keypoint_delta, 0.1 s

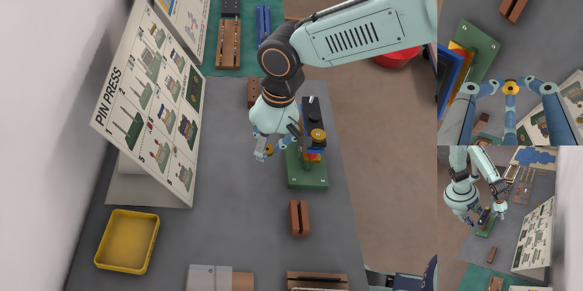R 107 601 479, -1 100 0, -100 -1 0, 24, tips 0 -19 146, 18 10 146, -17 10 146. Base. Camera 689, 0 78 63, 100 0 0

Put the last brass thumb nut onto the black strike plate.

R528462528483500511518500487t500514494i483491491m517489490
